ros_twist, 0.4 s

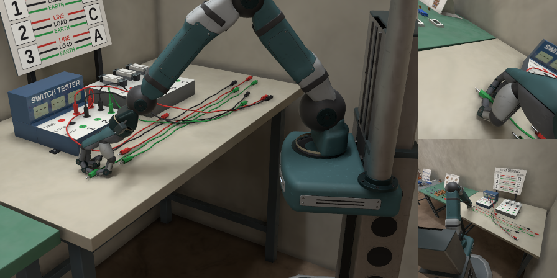R 627 108 -5, 5 29 -96, 97 -24 -3, 3, tips 18 32 106, 18 58 107, 6 43 74. Base. Camera 203 1272 667, 10 -90 -43, -99 -11 -1

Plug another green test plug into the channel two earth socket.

twist: {linear: {x: 0.001, y: -0.004, z: 0.020}, angular: {x: -0.01, y: 0.00, z: 0.01}}
gripper: {position: 0.000}
thumb: {thumb_x: 0.002, thumb_y: 0.023, thumb_z: -0.010}
index: {index_x: 0.004, index_y: -0.022, index_z: -0.010}
middle: {middle_x: 0.000, middle_y: 0.000, middle_z: -0.009}
cmd_vel: {linear: {x: 0.000, y: 0.000}, angular: {z: 0.000}}
